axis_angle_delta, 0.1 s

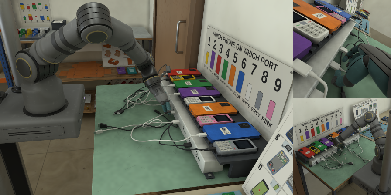R 504 -11 27, 37 0 -93, 0 -100 0, 15, tips 15 19 91, 14 59 91, 6 36 62. Base. Camera 297 -776 502, 14 88 -46, 99 -15 1

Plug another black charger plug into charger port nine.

position: -3.0 -0.1 3.3; rotation: 0.00 0.00 -1.00 8.9; gripper: 1.5; thumb: 0.0 0.0 0.0; index: 0.0 0.0 0.0; middle: 0.0 0.0 0.0
base: 0.0 0.0 0.0
